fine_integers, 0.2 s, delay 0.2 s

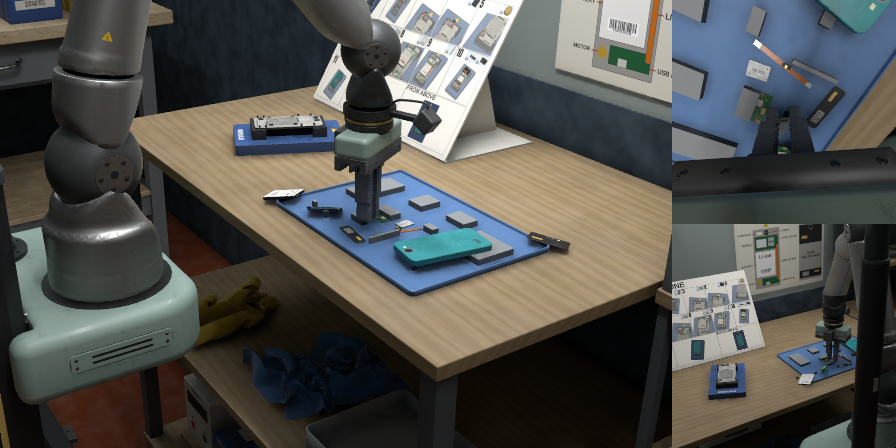R 380 -101 25, 0 0 -100, -87 -49 0, 11. Camera -277 -1045 531, 49 76 -42, 84 -54 0
38021,-10129,2514,-27098,15867,26,1134

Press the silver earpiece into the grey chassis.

38045,-9990,4218,-27132,15809,26,844
